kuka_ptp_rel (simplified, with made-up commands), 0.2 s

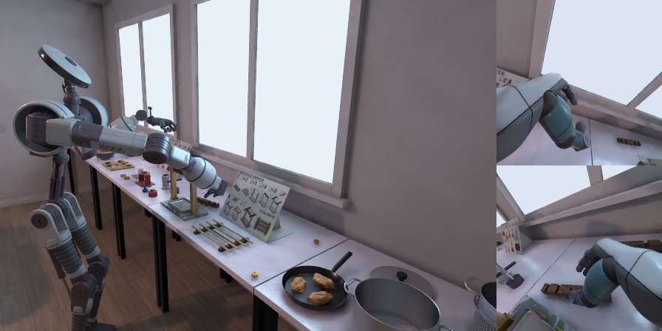R joints 94 -3 -136 47 -157 -42 -51, 711 268 883, -58 51 -64, 66 75 0, 48, tips 22 24 153, 30 92 154, 6 93 155. L joints -25 44 68 119 74 -61 59, 423 692 1211, 67 -47 -58, -58 -82 0, 28, tips 25 -25 133, 25 -92 135, 9 -55 93. Torso joints 547. Base. Camera 817 -1615 1577, 7 96 -26, 100 -6 3

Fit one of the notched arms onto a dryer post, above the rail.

R: PTP_REL {A1 -0.89, A2 0.13, A3 1.44, A4 -0.76, A5 -2.28, A6 -0.02, A7 1.05}
R: GRIP(48.0)
L: PTP_REL {A1 0.01, A2 0.06, A3 -0.15, A4 -0.14, A5 -0.04, A6 0.06, A7 -0.03}
L: GRIP(28.1)
